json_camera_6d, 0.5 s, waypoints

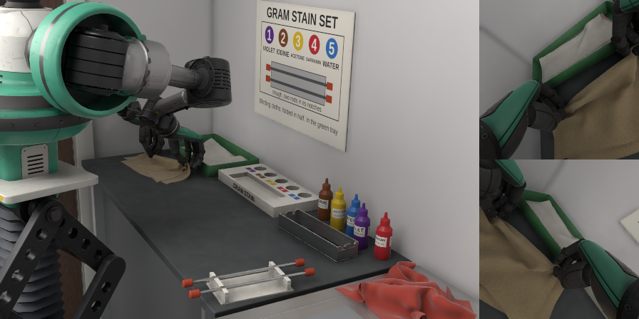R -149 15 1726, 10 92 39, 61 -36 71, 0, tips 18 49 120, 24 60 125, 4 53 124, -12 52 122, -27 54 109. L -262 -18 1862, -1 95 30, -81 17 -55, 0, tips 17 -44 122, 21 -58 126, 4 -56 124, -13 -54 122, -28 -56 110. Base. Camera 1422, 1 -95 -31
{"right": {"position": [-0.149, 0.015, 1.726], "rotation": [-0.789, -0.167, 0.591, 0.607, -0.361, 0.708], "gripper": 0.000, "thumb": [0.018, 0.049, 0.120], "index": [0.024, 0.060, 0.125], "middle": [0.004, 0.053, 0.124], "ring": [-0.012, 0.052, 0.122], "little": [-0.027, 0.054, 0.109]}, "left": {"position": [-0.262, -0.018, 1.862], "rotation": [0.580, 0.250, -0.776, -0.815, 0.168, -0.555], "gripper": 0.000, "thumb": [0.017, -0.044, 0.122], "index": [0.021, -0.058, 0.126], "middle": [0.004, -0.056, 0.124], "ring": [-0.013, -0.054, 0.122], "little": [-0.028, -0.056, 0.110]}, "base": [0.000, 0.000, 0.000]}

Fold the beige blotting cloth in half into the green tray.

{"right": {"position": [-0.149, 0.015, 1.726], "rotation": [-0.789, -0.167, 0.591, 0.607, -0.361, 0.708], "gripper": 0.000, "thumb": [0.020, 0.069, 0.108], "index": [0.020, 0.041, 0.117], "middle": [0.004, 0.048, 0.121], "ring": [-0.012, 0.053, 0.122], "little": [-0.027, 0.054, 0.109]}, "left": {"position": [-0.265, -0.016, 1.858], "rotation": [0.602, 0.245, -0.760, -0.798, 0.202, -0.567], "gripper": 0.028, "thumb": [0.015, -0.020, 0.125], "index": [0.021, -0.068, 0.125], "middle": [0.004, -0.068, 0.125], "ring": [-0.013, -0.068, 0.121], "little": [-0.028, -0.070, 0.110]}, "base": [0.000, 0.000, 0.000]}
